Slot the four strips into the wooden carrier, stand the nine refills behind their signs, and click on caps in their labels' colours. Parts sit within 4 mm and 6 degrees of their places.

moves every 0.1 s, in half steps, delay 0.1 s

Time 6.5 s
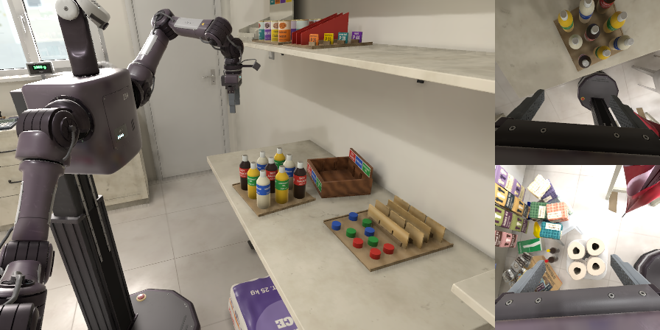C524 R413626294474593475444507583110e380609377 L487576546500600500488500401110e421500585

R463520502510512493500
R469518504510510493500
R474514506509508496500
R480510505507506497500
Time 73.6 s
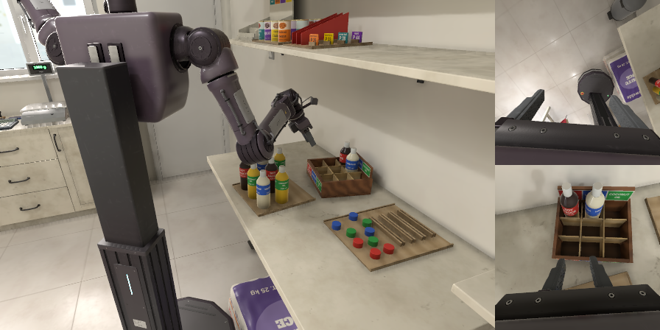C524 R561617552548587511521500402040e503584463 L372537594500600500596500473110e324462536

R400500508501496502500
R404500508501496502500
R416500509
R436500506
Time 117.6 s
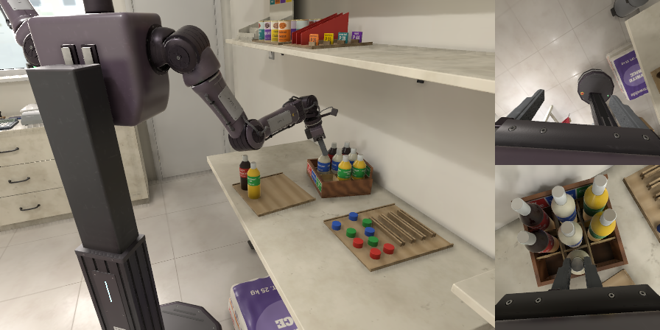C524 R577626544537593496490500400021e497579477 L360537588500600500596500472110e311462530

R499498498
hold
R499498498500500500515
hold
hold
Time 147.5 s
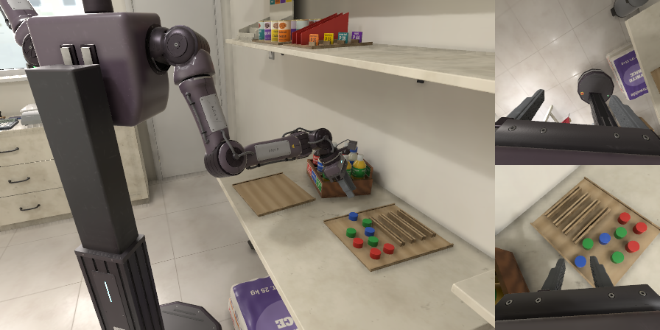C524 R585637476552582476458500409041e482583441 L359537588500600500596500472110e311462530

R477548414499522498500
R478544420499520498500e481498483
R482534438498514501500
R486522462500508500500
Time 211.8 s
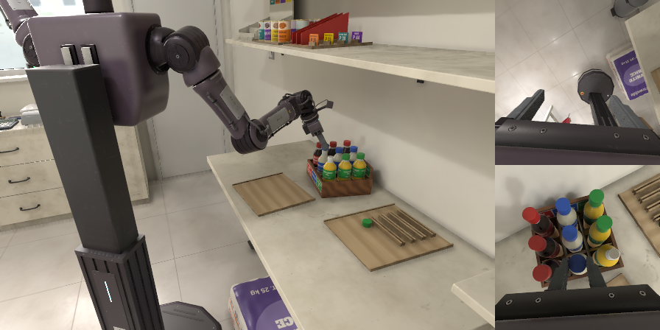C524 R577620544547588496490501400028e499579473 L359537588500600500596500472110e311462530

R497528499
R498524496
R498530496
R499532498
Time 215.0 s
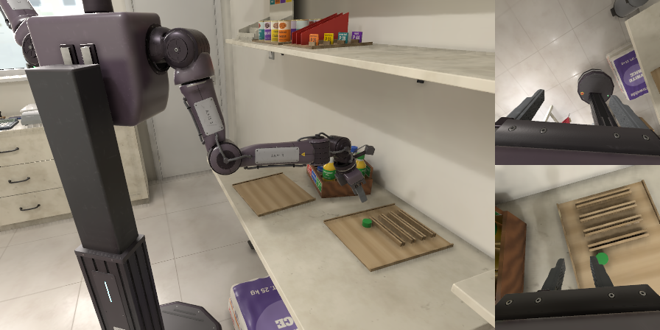C524 R594642478546588506513500401041e480586456 L359537588500600500596500472110e311462530

R513538443499494498500
R507524463
R502510481500498500500
hold
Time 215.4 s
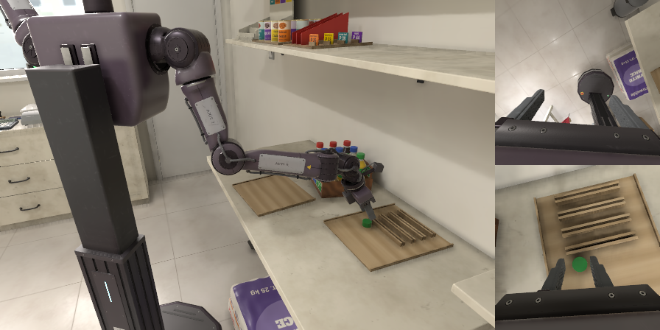C524 R596650467546588508516500401041e483585453 L360537588500600500596500472110e311462530

hold
R497498499
R497502499
R496520497
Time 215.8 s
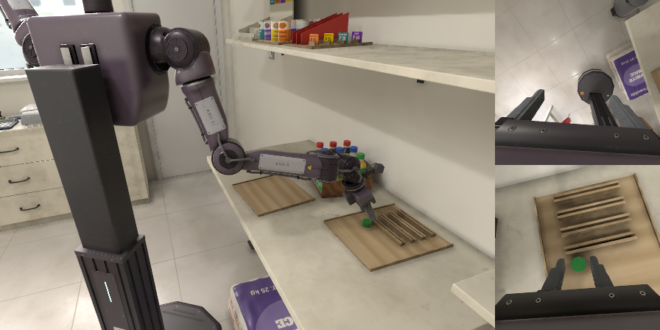C524 R596650467546588508517500401041e483585453 L360537588500600500596500472110e311462530

R496538497
R496538497
R497524499
R498510501
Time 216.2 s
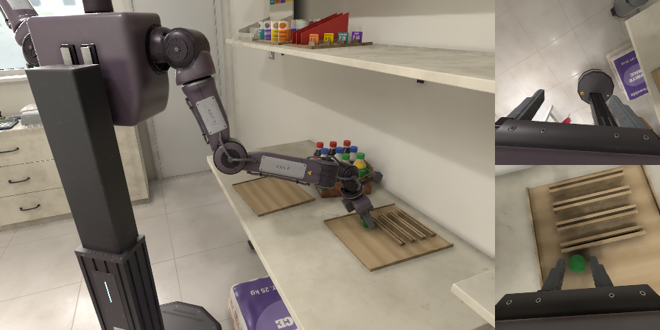C524 R596657467546588508517500401041e484585453 L360537588500600500596500472110e311462530

hold
hold
R496498497500500500460
R496498497500500500460
R499498498500500500460
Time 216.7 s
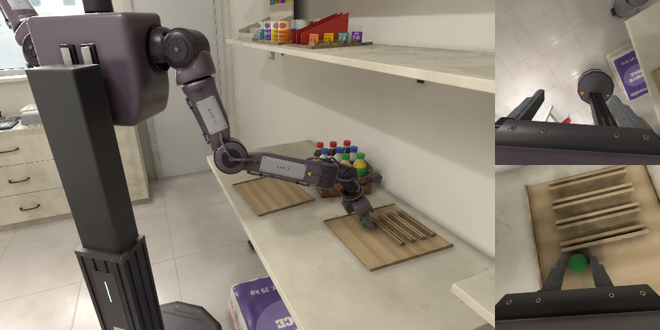C524 R596658467546588508517500401041e485585453 L360537588500600500596500472110e311462530

hold
hold
hold
hold
hold
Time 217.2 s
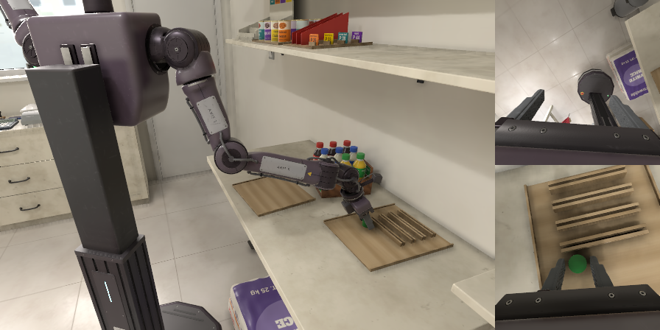C524 R596658467546588508517500401041e485585453 L360537588500600500596500472110e311462530

R497498499500500500468
hold
hold
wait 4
R495478504
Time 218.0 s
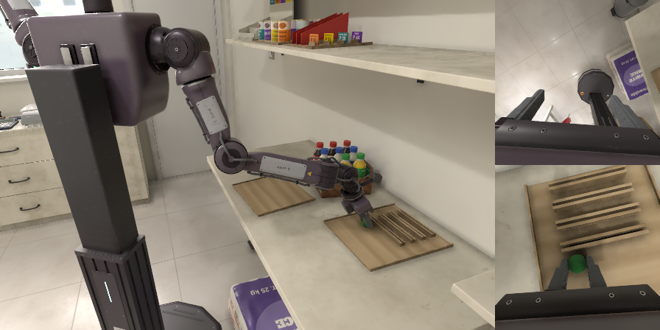C524 R596658467546588508517500401029e485585453 L360537588500600500596500472110e311462530

R492456517
R487444537
R481440558
R476438571
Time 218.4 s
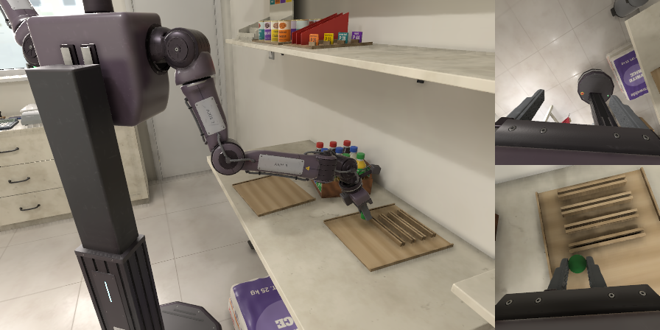C524 R595650472546588508517500401029e482586454 L360537588500600500596500472110e311462530

R476438580
R475438583
R474440581
R474440581
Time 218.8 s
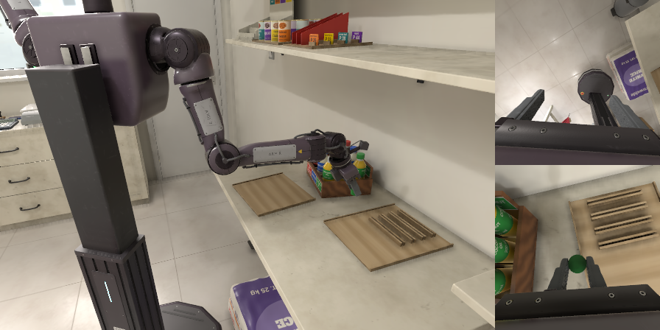C524 R590637489546588508517500401029e478587457 L359537588500600500596500472110e311462530

R474440581
R475442583
R475444583
R475456583
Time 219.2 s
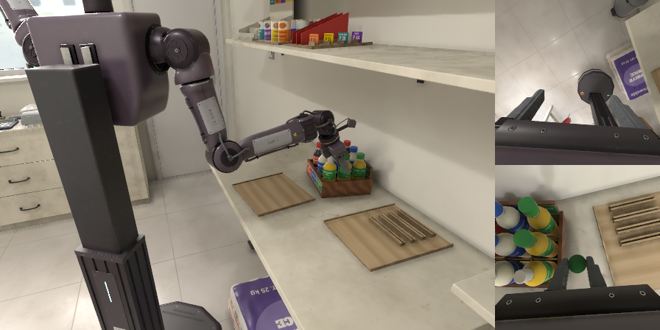C524 R584624508546588508517500401029e480587460 L359537588500600500596500472110e311462530

R476474576
R482486560
R488492539
R493496519
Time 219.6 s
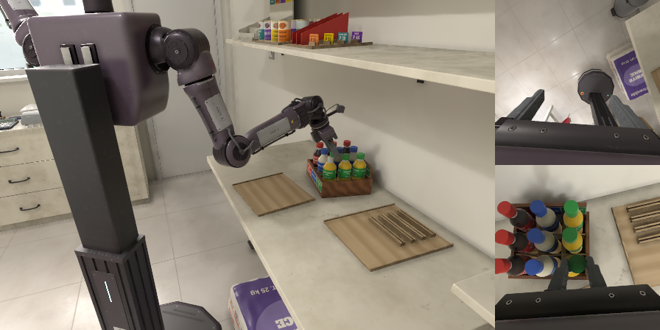C524 R580617524546588507516500401029e486585462 L359537588500600500596500472110e311462530

hold
hold
hold
hold
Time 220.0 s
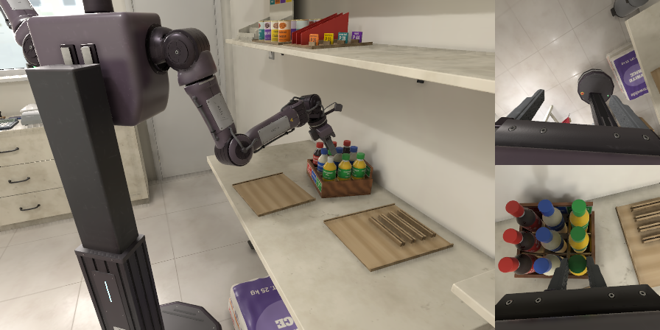C524 R579617527546588508517500401029e487585463 L359537588500600500596500472110e311462530

R495506498
R493514499
R495520498
R496520497
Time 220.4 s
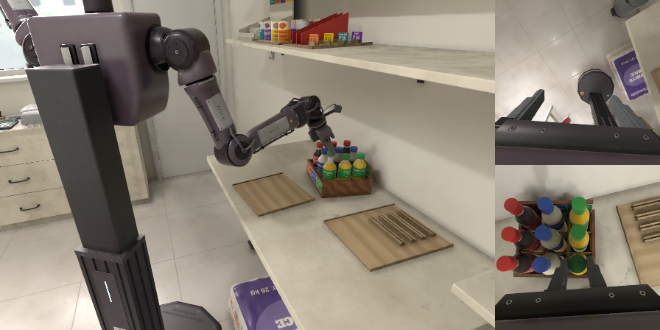C524 R578619527546589508517500401029e486585463 L359537588500600500596500472110e311462530

R496522497
R499524498
R499526498
R496530497500500500500
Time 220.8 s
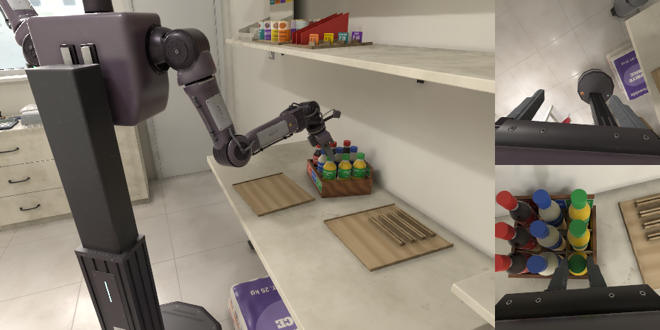C524 R578623527547588508517500401029e486585462 L359537588500600500596500472110e311462530

R498532496
R498532496
hold
hold
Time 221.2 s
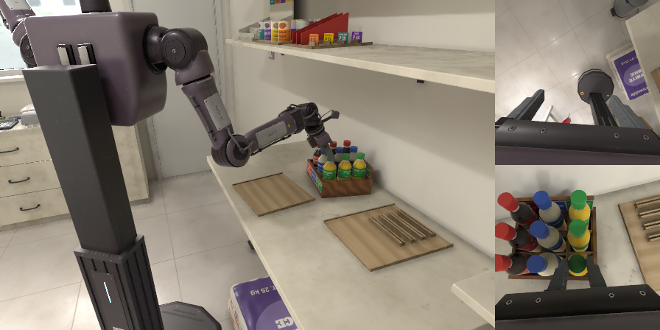C524 R578624527549587509516501401029e486585461 L358537588500600500596500472110e311462530

R499518498498500505510
R499506498498500505513
R498504496
R498504496
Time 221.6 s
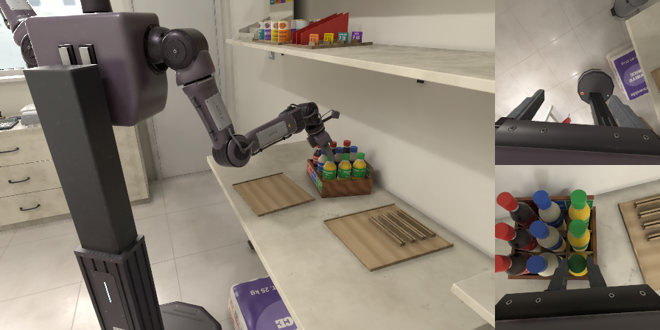C524 R578624527548587508516500401029e486585461 L359538588500600500596500472110e311462530

hold
hold
hold
R497492499
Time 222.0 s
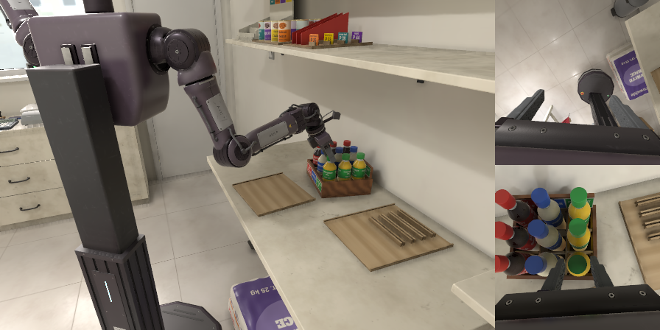C524 R578625527547588508516500401042e486585462 L360537588500600500596500472110e311462530

R495476498
R492458497500500500540
R476450496500498500540
R460448499500496500540
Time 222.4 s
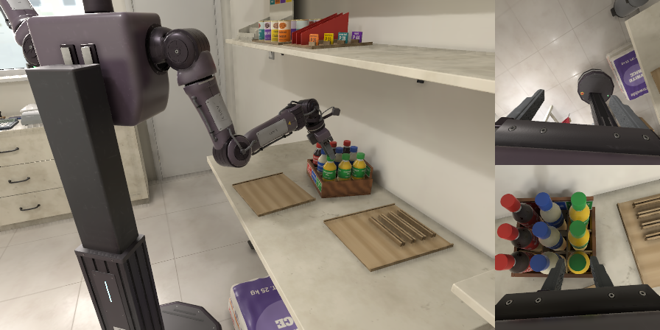C524 R577620527547588508516500401042e486585462 L359537588500600500596500472110e311462530

R440452509499496503540
R424456521499494503540
R420458531499494503540
R426462535499496503531
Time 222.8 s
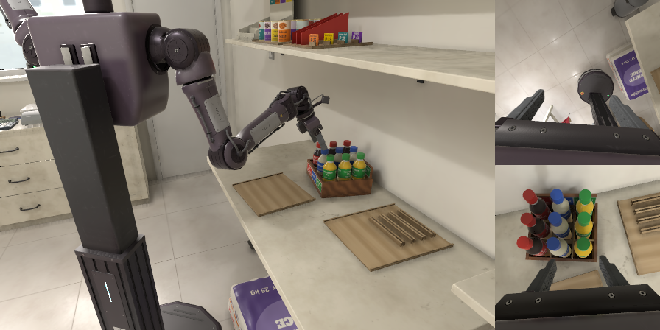C524 R565609529545589509520500402079e482586459 L359537588500600500596500472110e311462530

R445472528500496500500
R466482516500496500500
R482492504
hold
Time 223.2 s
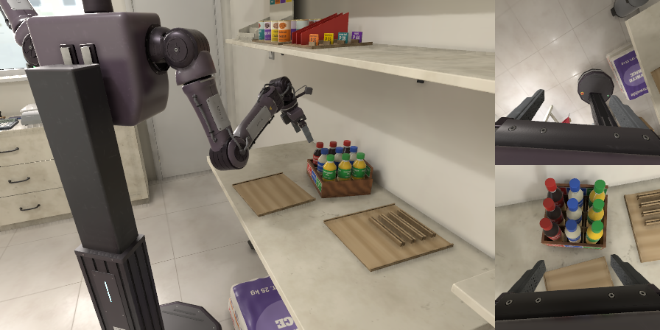C524 R552603536545589510523500403110e484585457 L359537588500600500596500472110e311462530

hold
hold
hold
hold
R515502508502502499460
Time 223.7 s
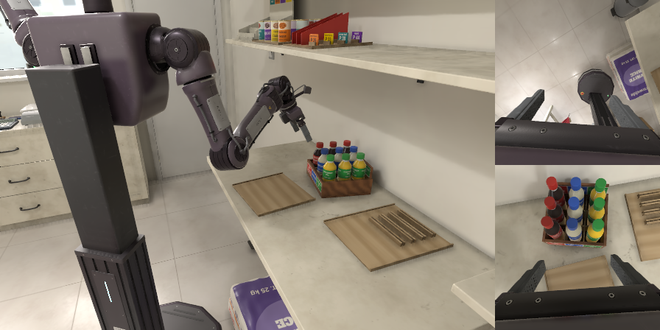C524 R552602536544589510523500403110e484586457 L359537588500600500596500472110e311462530

R532508520501504497460
R550516536502506495460
R566520546501508493500
R572522550501508493460
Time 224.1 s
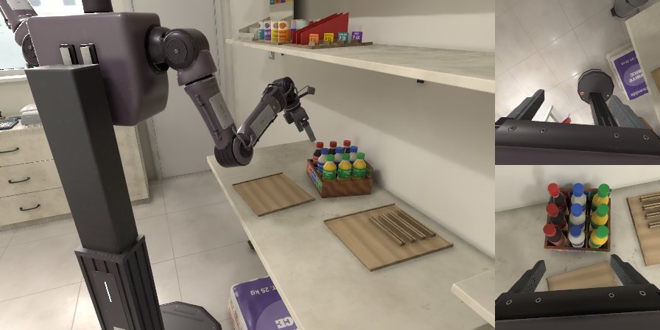C524 R558605541546588510520500402105e489584461 L359537588500600500596500472110e311462530

R574522549503508492460
R574522549503508492466
R572522550502508490500
R567518548502508490500
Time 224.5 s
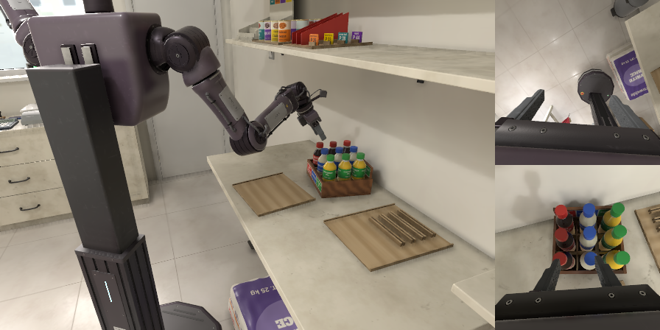C524 R575610552552585507514500401050e499578473 L360537588500600500596500472110e311462530

R559516541503506492500
R543512530502504495500
R526506518
R512500507501502497500
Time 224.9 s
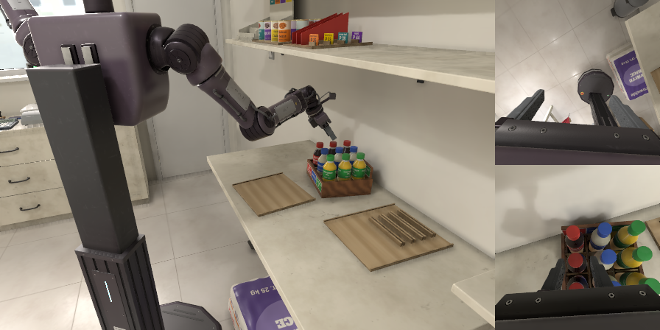C524 R588615561556582504508500400042e505571484 L360537588500600500596500472110e311462530

hold
R496498497502500499500
hold
R497502499
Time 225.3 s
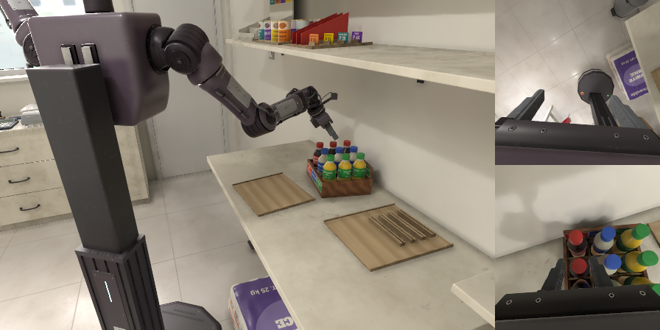C524 R590615562557582504507500400042e506570486 L359537588500600500596500472110e310462530

R496520497
R496540495
R496538495
R496524497
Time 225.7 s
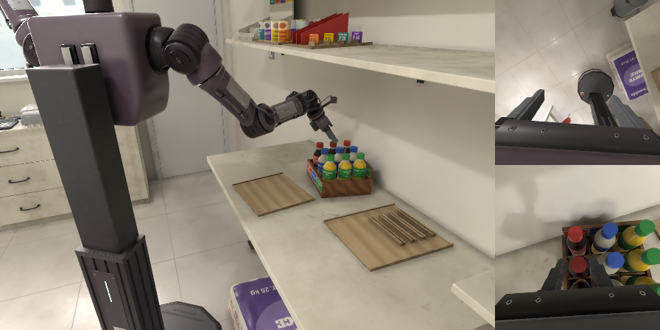C524 R590620562557582504508500400042e505571486 L359537588500600500596500472110e311462530

R497510499
hold
hold
R498496496500500500460
R498498496500500500460
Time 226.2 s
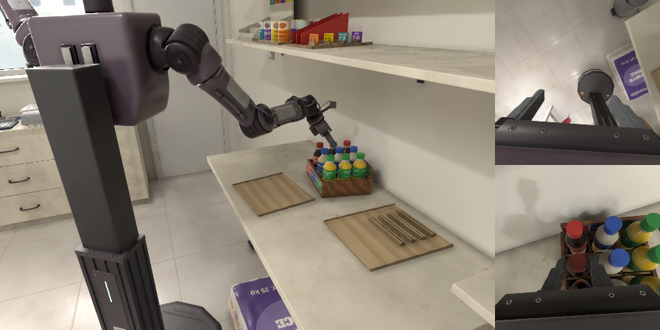C524 R590623562557582504508500400042e505571486 L359537588500600500596500472110e311462530

R498498496500500500460
hold
R497498499500500500468
hold
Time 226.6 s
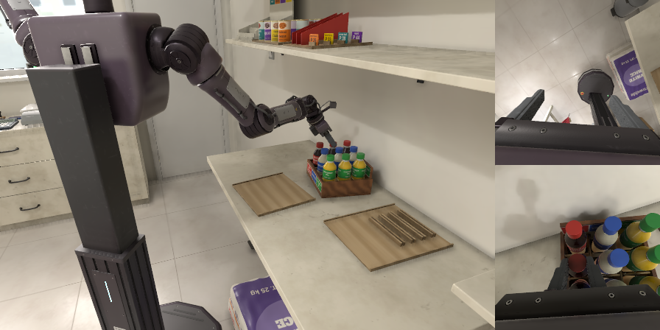C524 R590623562557582504507500400029e505571486 L359537588500600500596500472110e311462530

hold
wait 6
R498498496e506496499
hold
hold
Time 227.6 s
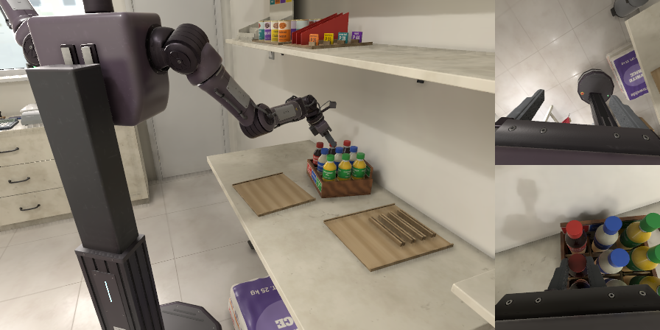C524 R589623562557582504507500400028e505571486 L359537588500600500596500472110e311462530

hold
R497492499
R499488498
R502488499
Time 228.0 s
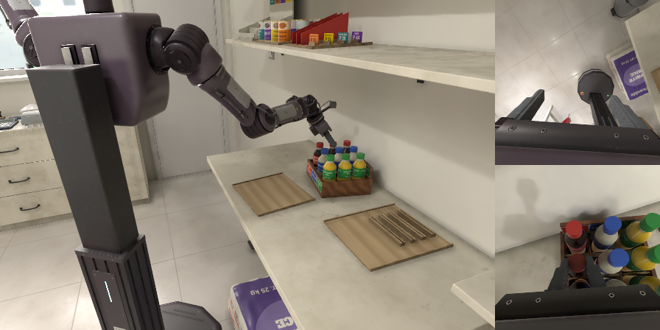C524 R590623562557582504508500400028e506571486 L360537588500600500596500472110e311462530

R503494501
R500500500
R497504499
hold
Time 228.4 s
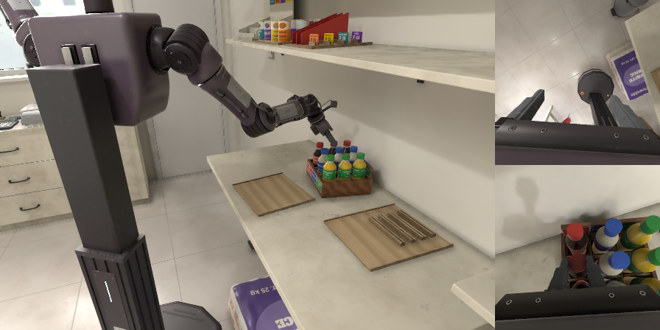C524 R590623563557582504508500400028e506570486 L360537588500600500596500472110e311462530

hold
hold
R499498498500500500513
hold
hold
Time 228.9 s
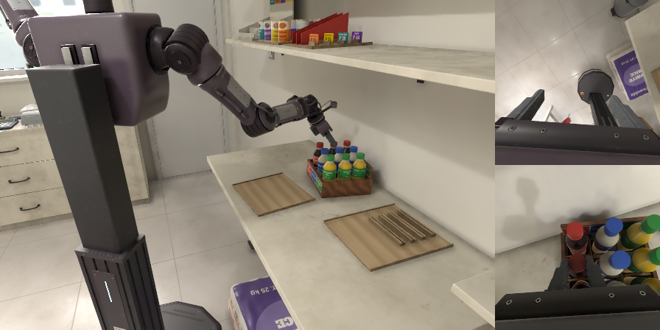C524 R590623563557582504507500400029e506570487 L359537588500600500596500472110e311462530

hold
R496496497
R493476494
R488458488501498502500
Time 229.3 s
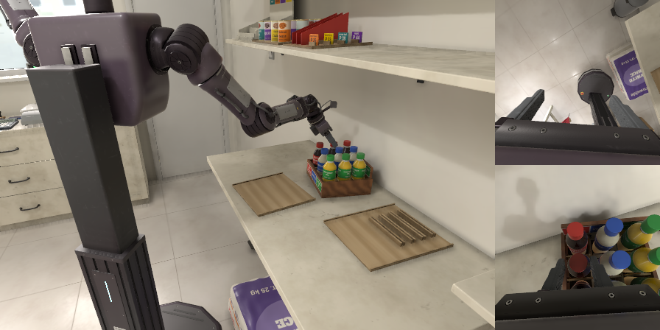C524 R590623563557582504508500400041e506570487 L360537588500600500596500472110e311462530

R472452478502496504500
R452456465500496504540
R433462452499494507540
R419466441497492508540
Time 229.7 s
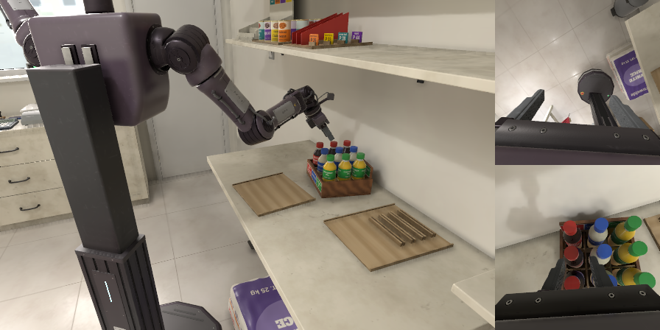C524 R583613557555584506511501401041e504574479 L360537588500600500596500472110e311462530

R412466436497490508540
R412468436498490510540
R415470438498492510534
R422474444497494508500
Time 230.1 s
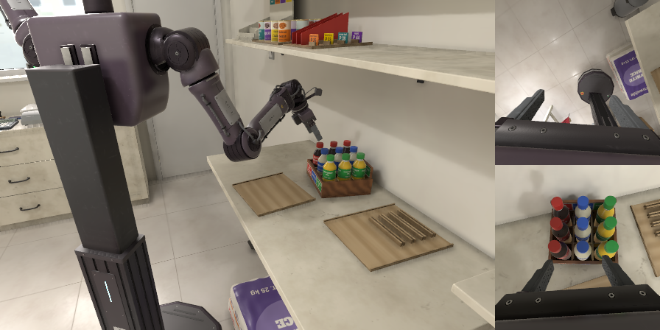C524 R564606544548587509518501402083e493582465 L359537588500600500596500472110e311462530

R439480456499494507500
R459486471498496505500
R480494485
hold
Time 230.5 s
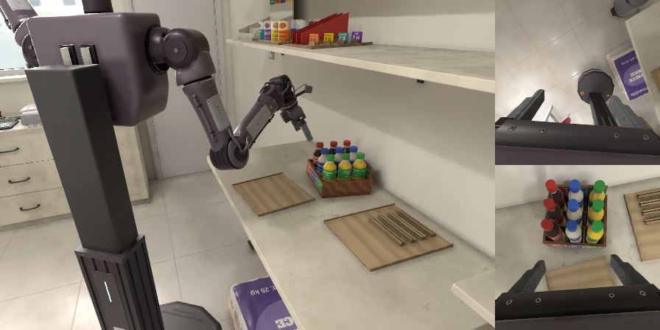C524 R552601536545589510522500402110e484586458 L359537588500600500596500472110e311462530

hold
hold
hold
hold
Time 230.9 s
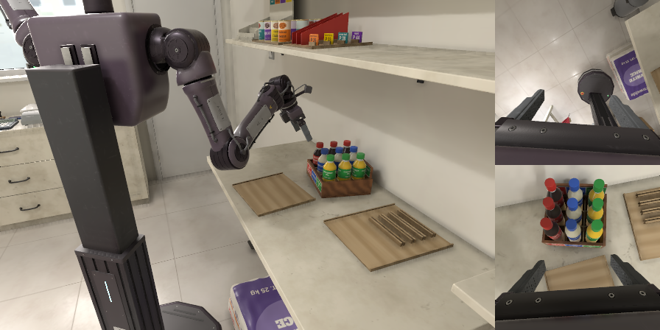C524 R552602536544589510521500402110e484586458 L359537588500600500596500472110e311462530

hold
hold
hold
hold
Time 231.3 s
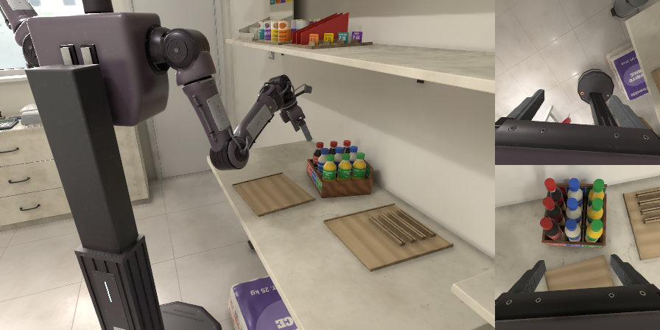C524 R552602536544589510521500402110e484586458 L359537588500600500596500472110e311462530

hold
hold
hold
hold
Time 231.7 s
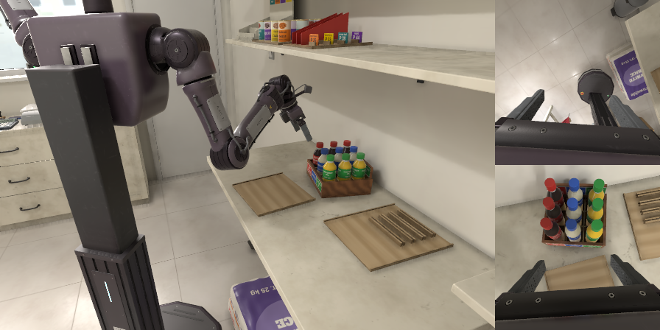C524 R552602536544589510521500402110e484586458 L359537588500600500596500472110e311462530

done
